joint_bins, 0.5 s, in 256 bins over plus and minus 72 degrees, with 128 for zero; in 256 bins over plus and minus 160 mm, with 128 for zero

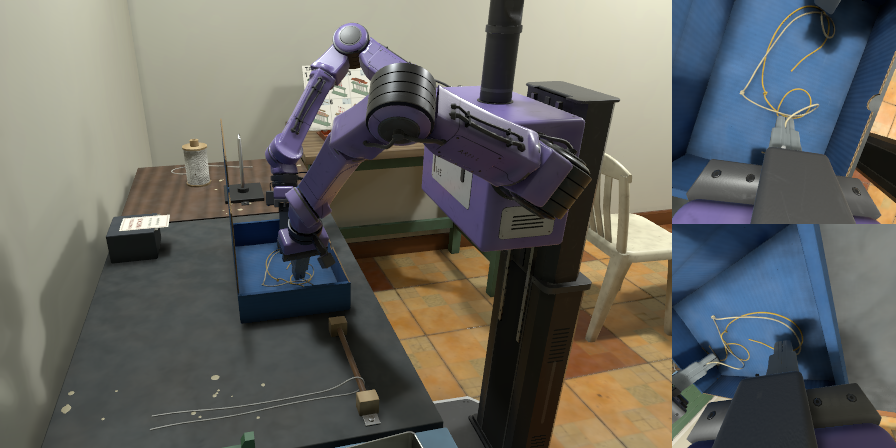R joints 137 44 15 116 -32 -35 36, 452 -221 45, 6 38 -92, -14 -91 -38, 0. L joints 123 6 41 106 -45 -26 -8, 444 -43 45, 7 -38 -92, -98 -20 0, 0. Torso joints 714. Base. Camera 560 968 626, -18 -89 -42, -98 19 0

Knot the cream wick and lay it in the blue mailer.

127 128 128 127 129 127 128 0 128 128 128 127 128 127 127 0 128 128 128 128
